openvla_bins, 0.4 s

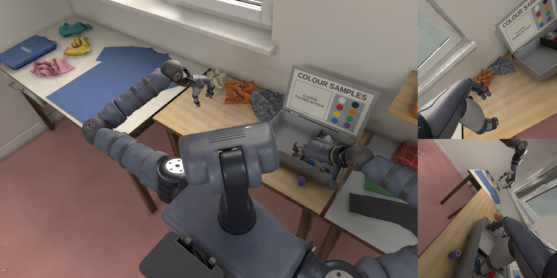R 347 77 1014, 12 36 93, -77 -55 31, 95, tips 15 -8 124, 23 99 126, 6 103 125, -10 40 66, -21 39 59. L -20 -157 1153, 12 66 74, -63 63 -45, 49, tips 15 -15 125, 24 -79 126, 6 -79 126, -10 -40 66, -22 -39 60. Base. Camera 1006, -11 -66 -75

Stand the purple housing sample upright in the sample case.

126 128 134 118 129 113 224 128 130 128 129 127 128 128 123 128 128 128 128 128 128 129 128 128 128 128 128 128 130 128 128 128 128 128 128 128 128 128 128 128 128 128 128 128 128 128 128
